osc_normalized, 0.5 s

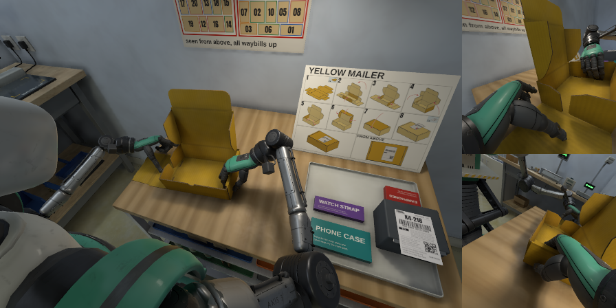R 446 -148 811, -29 11 -95, -12 98 15, 4, tips 13 42 123, 20 61 124, 4 61 123, -12 61 120, -27 63 109. L 512 134 804, -1 -66 -75, -81 45 -39, 71, tips 39 11 122, 15 -106 124, 6 -44 74, -10 -40 66, -21 -39 59. Base. Camera 101 -327 1392, 61 30 -73, 35 -93 -9

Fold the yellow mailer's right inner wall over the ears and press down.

[0.000, -0.003, -0.019, 0.239, 0.262, 0.019, 1.00, 0.013, 0.012, -0.014, 0.001, 0.010, 0.008, -0.002, 0.005, 0.009, 0.002, -0.015, 0.001, -0.007, -0.001, 0.001, 0.000, 0.000, 0.000, 0.000, 0.000, 0.000, -0.59, 0.000, 0.000, 0.000, 0.000, 0.000, 0.000, 0.000, 0.000, 0.000, 0.000, 0.000, 0.000, 0.000, 0.000, 0.000, -0.001, 0.001, 0.001]
